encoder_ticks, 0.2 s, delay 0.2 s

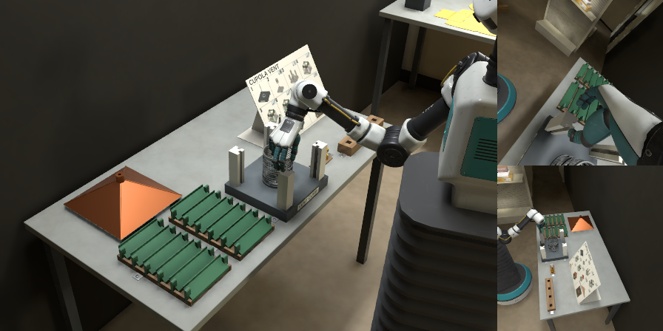R joints 25 11 97 46 -105 -56, 488 -195 212, 0 -2 -100, 32 95 -2, 50, tips 15 14 124, 23 79 125, 6 79 125, -10 41 66, -21 39 60. Torso joints 458. Base. Camera 182 1203 1222, 24 -78 -58, -95 -30 1
2338,2170,3147,2573,855,1413,50,15,14,124,23,79,125,6,79,125,-10,41,66,-21,39,60,458,0,0,2048

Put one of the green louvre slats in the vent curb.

2338,2166,3147,2568,854,1413,49,15,14,124,23,80,126,6,79,125,-10,41,65,-21,39,59,458,9,14,2122
